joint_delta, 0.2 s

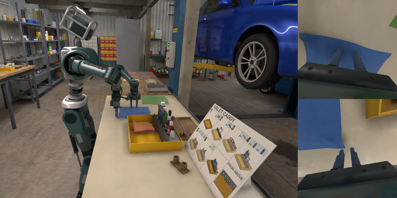R joints 85 45 -124 128 62 -65 88, 293 -174 38, 0 -1 -100, 4 -100 1, 20. L joints 67 20 -94 85 -111 77 -22, 444 54 14, -1 0 -100, 100 0 -1, 36. Torso joints 492. Base. Camera 306 -1448 588, 17 93 -31, 99 -16 4

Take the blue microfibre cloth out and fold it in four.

R533489503484550505391516 L499499500497502499497500 B500500500
